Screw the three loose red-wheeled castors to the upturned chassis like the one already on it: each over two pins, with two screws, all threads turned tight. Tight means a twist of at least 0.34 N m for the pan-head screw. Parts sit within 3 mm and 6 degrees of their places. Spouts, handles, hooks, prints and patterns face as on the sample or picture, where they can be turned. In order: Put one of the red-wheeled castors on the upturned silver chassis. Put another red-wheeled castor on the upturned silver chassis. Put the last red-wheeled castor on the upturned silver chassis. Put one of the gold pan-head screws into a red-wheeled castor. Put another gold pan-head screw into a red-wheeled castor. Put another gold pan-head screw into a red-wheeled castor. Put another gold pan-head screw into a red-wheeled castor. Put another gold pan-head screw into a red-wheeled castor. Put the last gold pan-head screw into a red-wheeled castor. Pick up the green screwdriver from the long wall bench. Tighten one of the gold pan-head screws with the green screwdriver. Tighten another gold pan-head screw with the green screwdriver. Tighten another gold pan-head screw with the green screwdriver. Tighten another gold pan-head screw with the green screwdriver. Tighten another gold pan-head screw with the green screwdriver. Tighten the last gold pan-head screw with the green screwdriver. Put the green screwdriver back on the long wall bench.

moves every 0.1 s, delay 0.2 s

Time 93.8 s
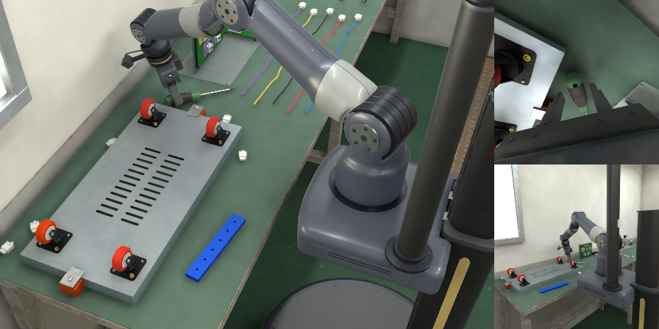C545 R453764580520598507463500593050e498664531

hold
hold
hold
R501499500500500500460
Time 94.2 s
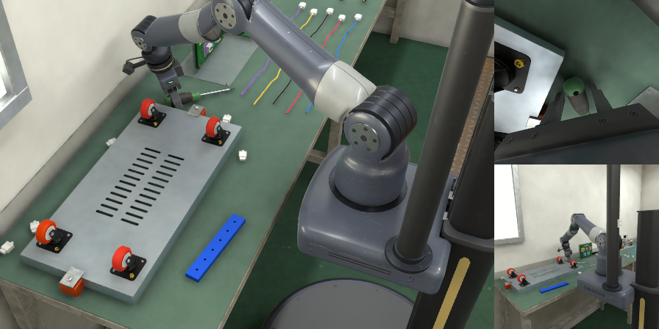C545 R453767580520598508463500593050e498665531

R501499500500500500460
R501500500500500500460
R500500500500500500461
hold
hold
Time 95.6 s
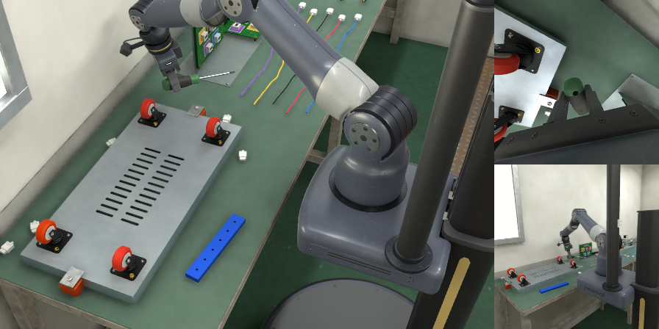C545 R454747580519598507460501591032e502653528

R534467478492474497500
R540480474491469497500
R543490471489467496500
R543497471489467496500
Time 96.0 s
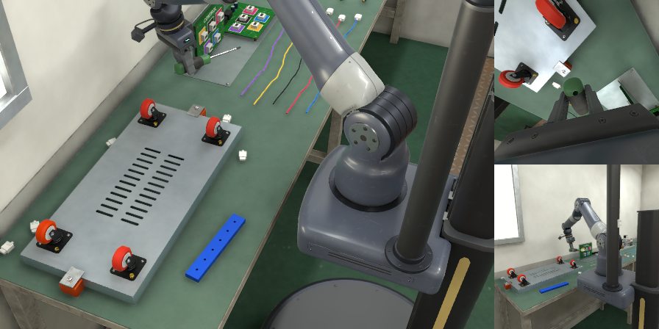C545 R468733571521598504430512570032e512635521

R544499471489466497500
R544499471488467498500
R544499471488467498500
R544500472488466498500
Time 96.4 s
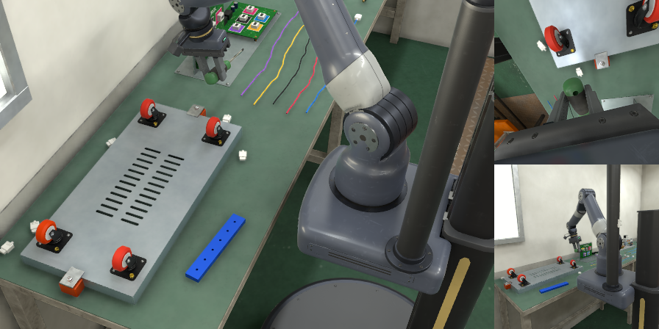C545 R485733559524597500408523531032e520627516

R544500471488466499500
R544499471487466499500
R544499471487467500500
R544499472487467500500
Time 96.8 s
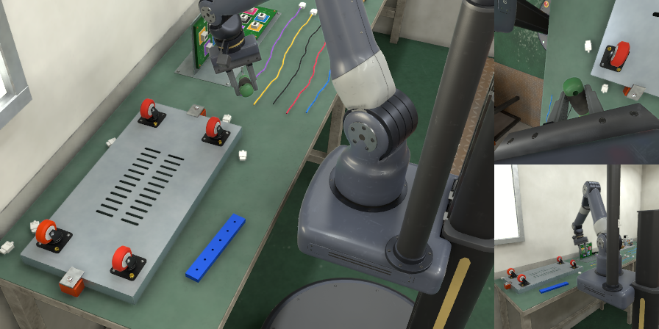C545 R504733547526596495406525477032e530618510

R544499472487467501500
R543499472487467501500
R542501473487468501500
R533509477488472501500
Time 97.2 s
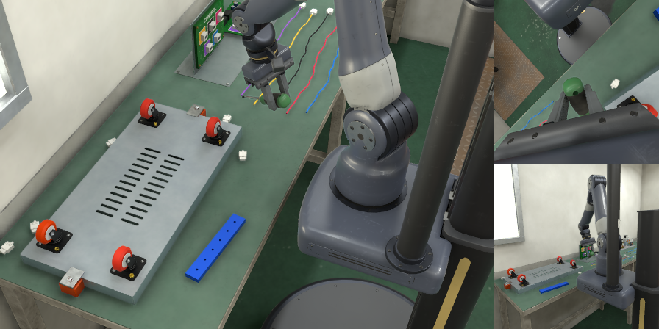C545 R523733534529595490429514431032e541612503

R522517484491478501500
R506519494495487501500
R493515502
R485510507
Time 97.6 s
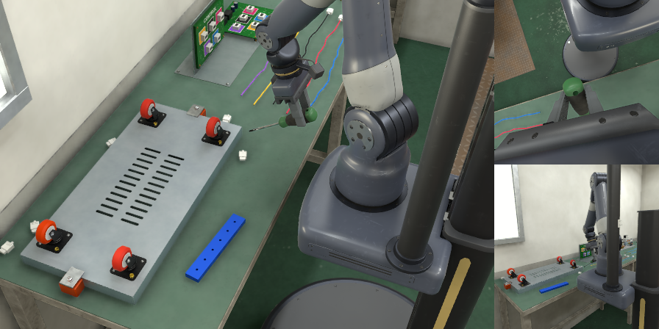C545 R535739526532594487461500408032e544611502

R484504507
R484496507501500503500
R484488507502500506500
R481483508504500509500
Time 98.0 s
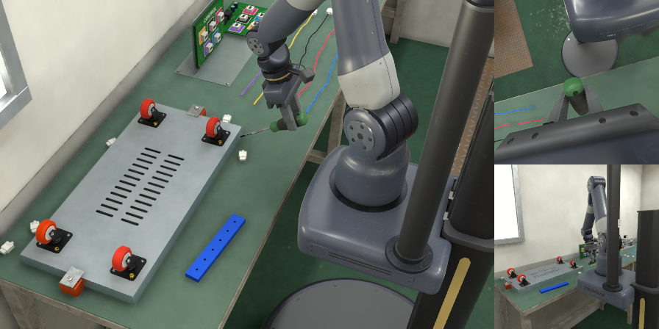C545 R529742528531594487462500408032e539614505

R475480511505500513505
R473480512505500512500
R471481513505500512500
R468484513505500512500
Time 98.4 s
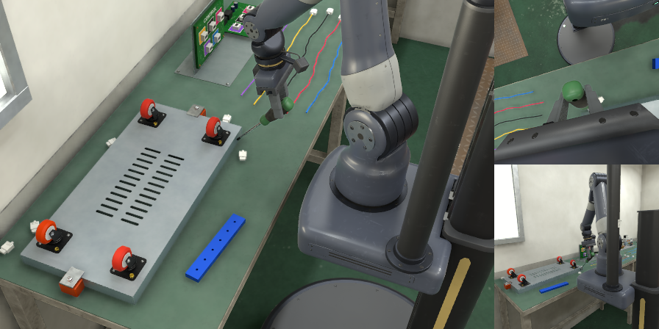C545 R519733533517598493462500408032e545610499

R468487514505500512500
R469491513504500509505
R472494512
R478497510501500503500
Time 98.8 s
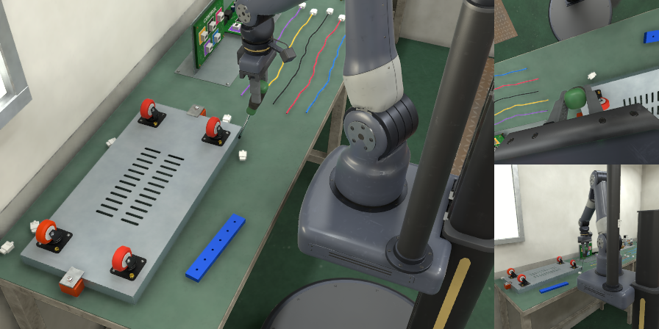C545 R507728538503600499462500408032e546609497

R484500507
R489502505
R491504504
R495505502
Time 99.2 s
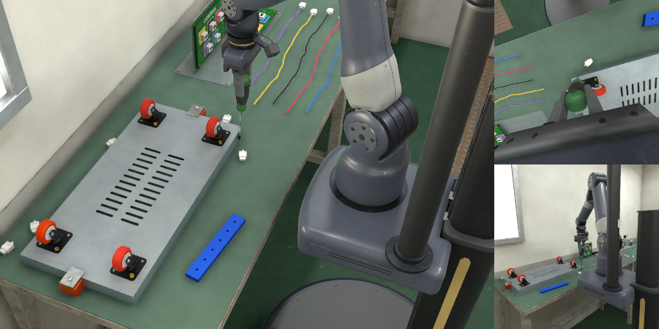C545 R498727541501600499462500408032e542611500

R497505501
R499504501
hold
hold
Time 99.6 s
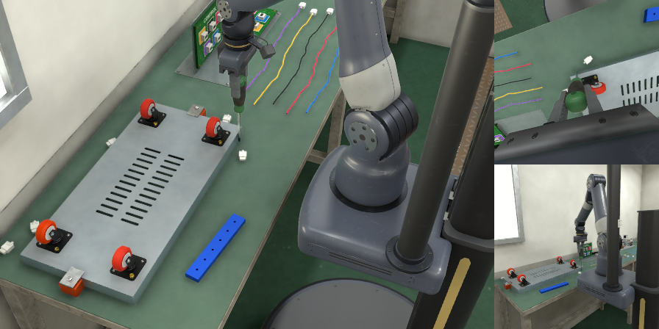C545 R496728542501600499462500408031e540612501

hold
R500504500501500501490
hold
hold
hold
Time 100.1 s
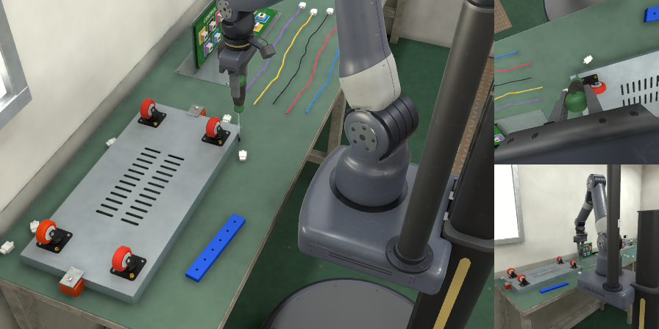C545 R496728542501600499462500408031e540612501

hold
R502496499500495501500
R505488498500487501500
R508479497500472500500
R507475497500458500500
R498479501500451500500
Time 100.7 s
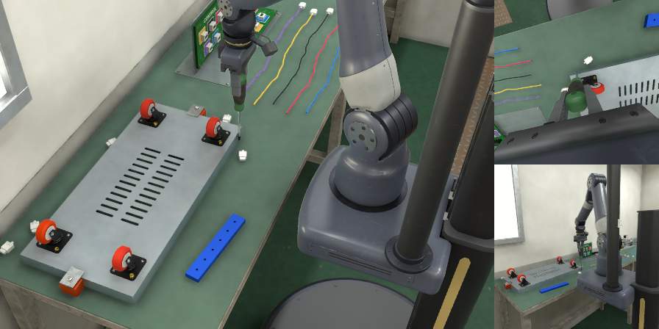C545 R497726542500600499470499404031e542611499

R487485505500449500500
R478491508500447500500
R473494509500447500500
R470496510500447500500
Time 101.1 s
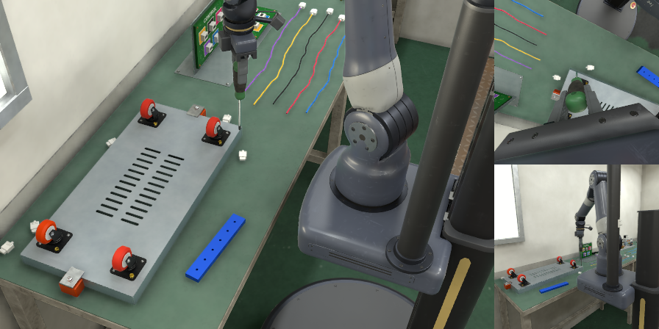C545 R496717542500600499539499408031e545610496

R470496510500447501500
R471496509500447501500
R475496508501448501500
R488499502501450501500
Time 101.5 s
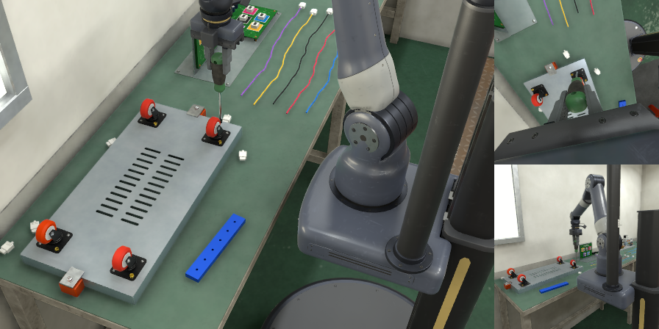C545 R482715547500600499596500473031e536614502

R502502495500455501500
R507504493500466500500
R507506495500477500500
R504504497500488500500
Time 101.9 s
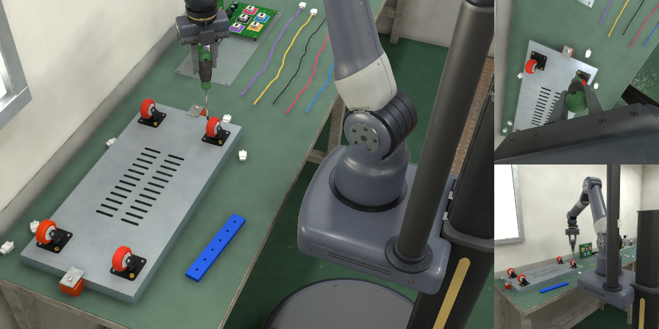C545 R477715547500600500593500536031e534614502

hold
hold
hold
R501504500
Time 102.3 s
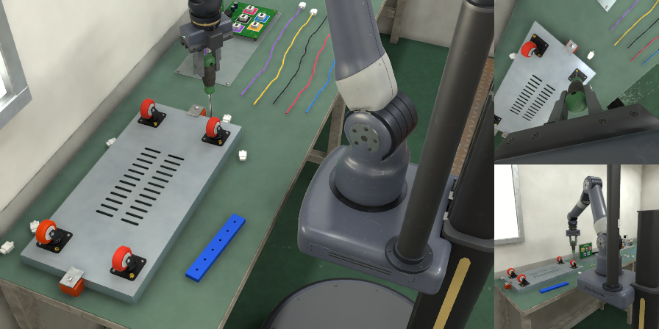C545 R479717546500600500583500556031e535614502

R501508500500504500500
R501507500500524500500
R501502500500546500500
R501501500500557500500
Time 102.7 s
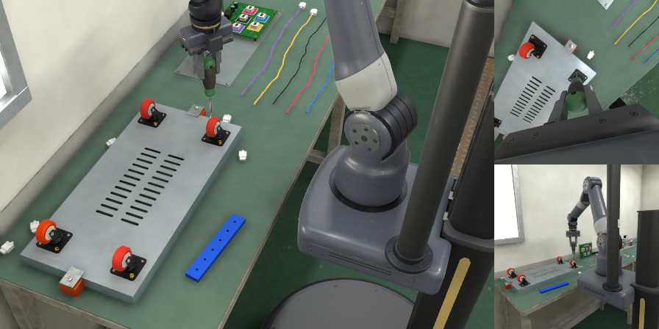C545 R479719546500600500587500550031e534614502

R501501500500560500500
R502502500500559500500
R502502500500559500500
R502501500500558500500
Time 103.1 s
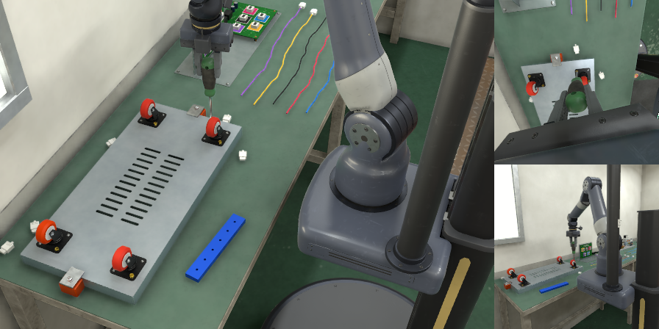C545 R479719546500600500595500469031e534614502

R501501500500559500500
R501501500500559500500
R501501499500559500500
R501501499500558500500
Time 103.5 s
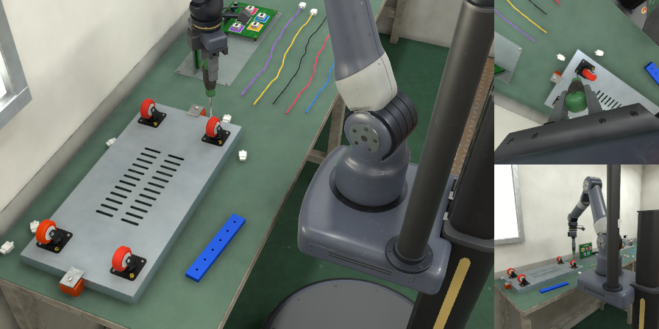C545 R479719546500600500526500403031e534614502

R501501499500558500500
R501501499500558500500
R501501499500559500500
R501501500500558500500
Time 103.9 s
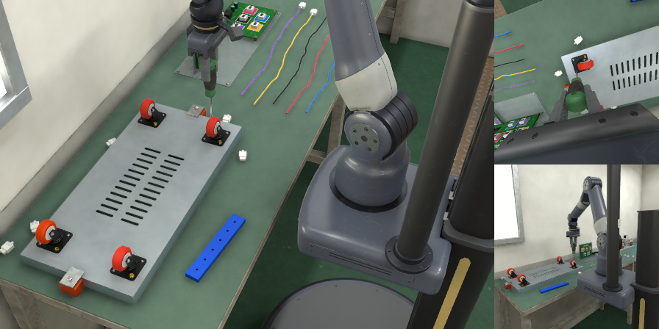C545 R479719546500600500451500413031e534614502

R500501500500558500500
R500501500500559500500
R500501499500558500500
R500501500500558500500
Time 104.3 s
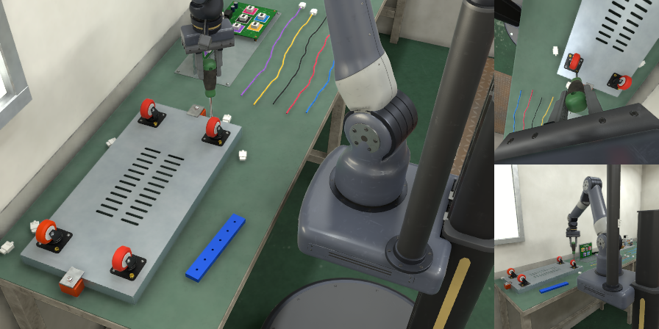C545 R479719545500600500402500481031e534614502

R500501500500559500500
R500501500500560500500
R501501500500554500500
R501501500500533500500
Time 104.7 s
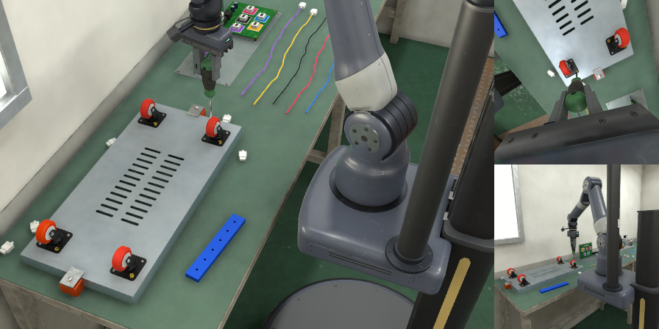C545 R479719545500600500423500564031e534614502

R501500500500513500500
hold
hold
R501497500500495500500
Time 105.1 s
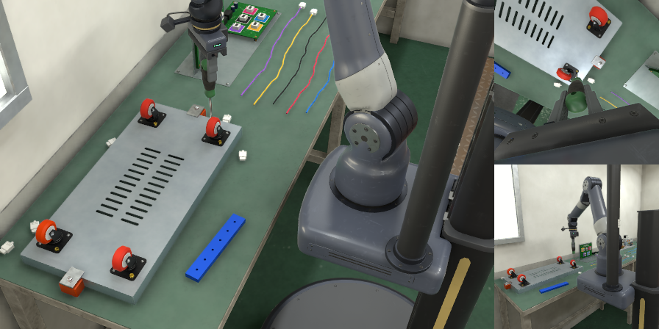C545 R479719545500600500456500590031e534614502

R500494500500487500500
R500494500500469500500
R501497499500453500500
R502499499500446500500
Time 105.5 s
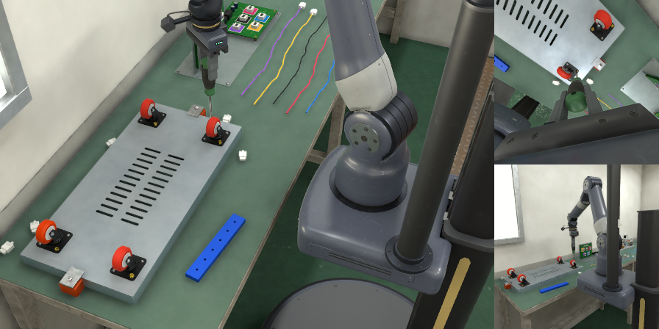C545 R479718545500600500442500582031e534614502

R502499499500444500500
R501499500500444500500
R501500500500444500500
R502500500500443500500
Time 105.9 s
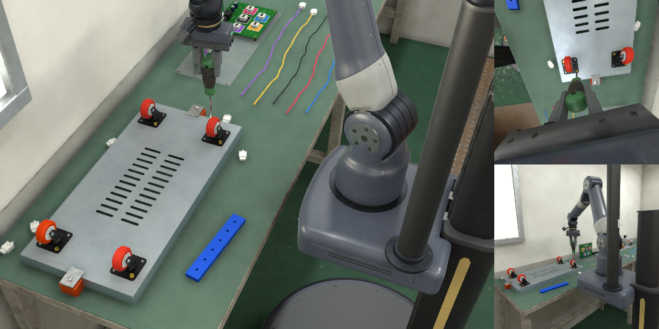C545 R479718545500600500401500514031e535614502

R502499500500443500500
R502499501500443500500
R501499501500445500500
R501500501500444500500
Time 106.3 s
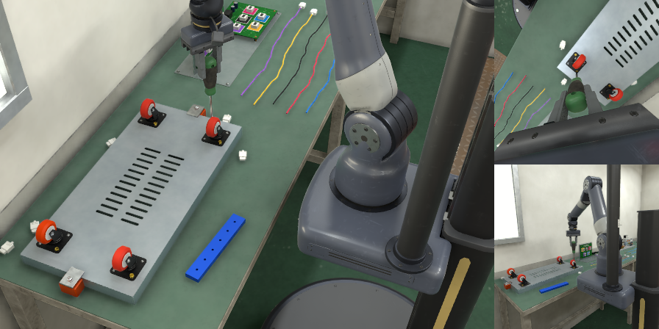C545 R479718545500600500425500434031e535614502

R501500500500443500500
R501499501500443500500
R500499501500444500500
R500499501500444500500
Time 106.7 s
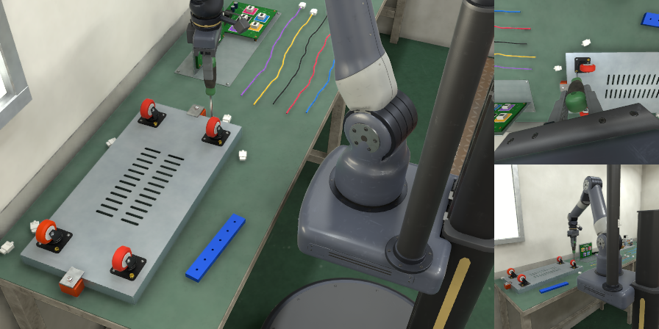C545 R480718546500600499511499401031e535614502

R500500500500443501500
R500500500500443501500
R500499500501443500500
R500499500501444500500
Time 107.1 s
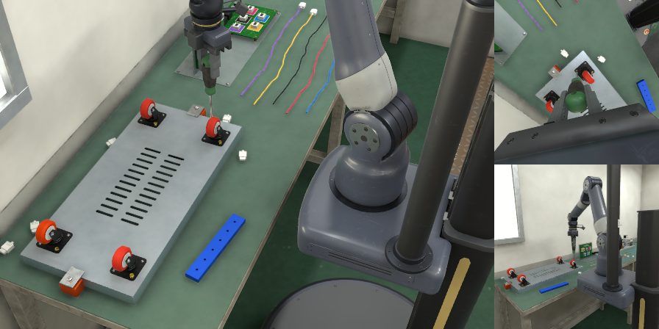C545 R479718546500600499582500443031e534614502

R500499500500444500500
R500499500500444500500
R500500500500447500500
R501503500500466500500
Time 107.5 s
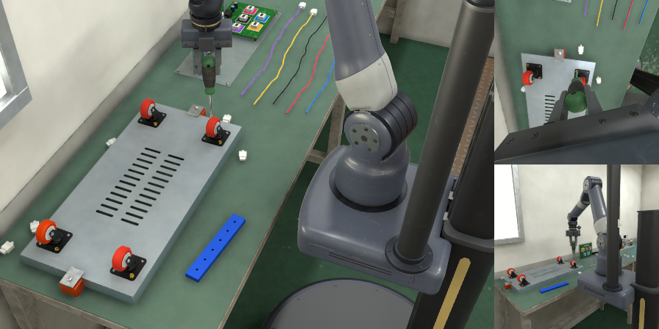C545 R479718546500600500597500524031e534614502

R501506500500492500500
R501505500500522500500
R502501500500546500500
R502501500500557500500
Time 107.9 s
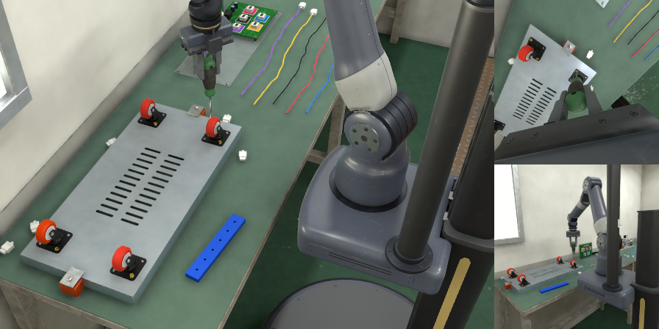C545 R479719546500600500592500538031e534615503

R502501500500557500500
R501501500500557500500
R501501500500557500500
R501501499500557500500
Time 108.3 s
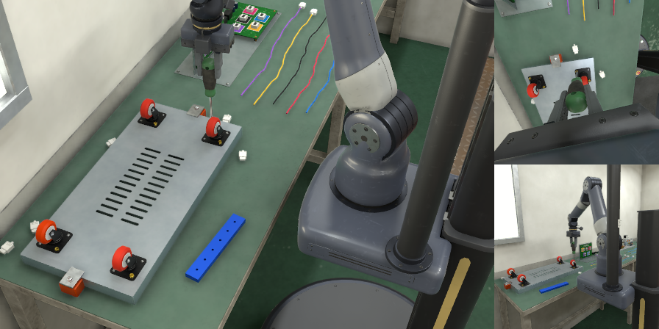C545 R479719546500600500594500465031e534614503

R501501499500558500500
R501501499500558500500
R501501499500558500500
R501501499500559500500
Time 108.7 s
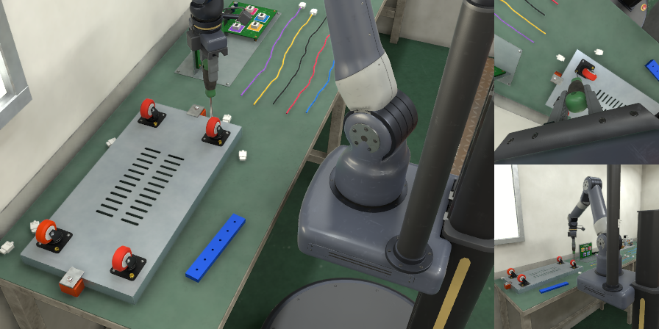C545 R479719546500600500534500406031e534614502

R501501499500558500500
R501501499500557500500
R500501499500558500500
R500501500500559500500
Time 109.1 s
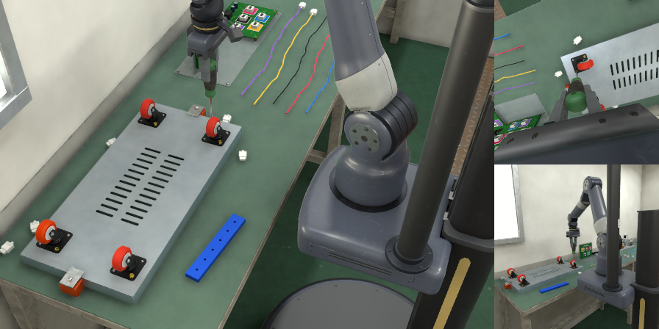C545 R479719545500600500450500413031e534614502

R500501500500558500500
R500501500500557500500
R500501500500558500500
R500501500500558500500
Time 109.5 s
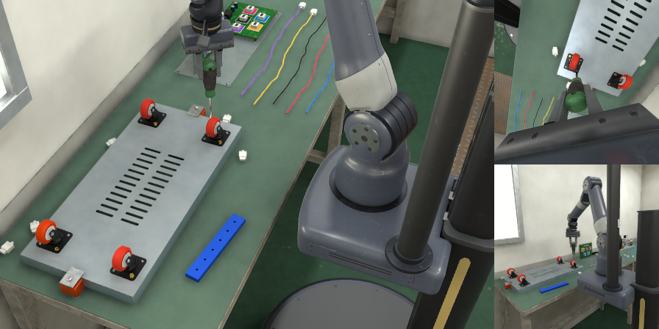C545 R479719545500600500400500493031e534614502

R500501500500557500500
R500501500500557500500
R500501500500554500500
R501501500500533500500
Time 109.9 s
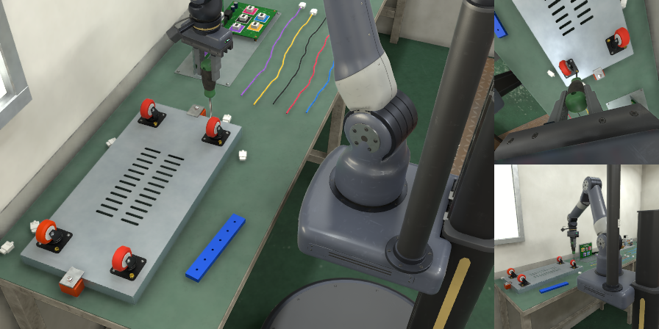C545 R479719545500600500424500565031e534614502

R501500500500513500500
hold
hold
R501497500500495500500
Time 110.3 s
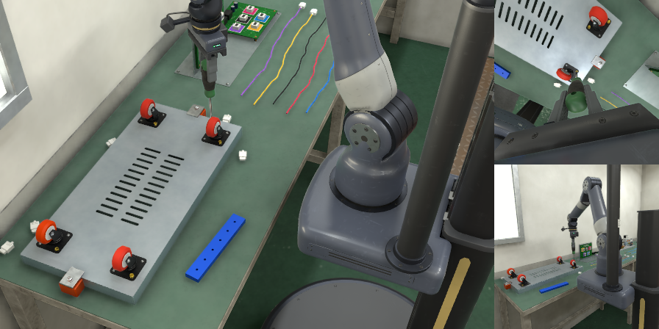C545 R479719545500600500456500590031e534614502

R501494500500487500500
R501494499500469500500
R501497499500452500500
R501499499500445500500
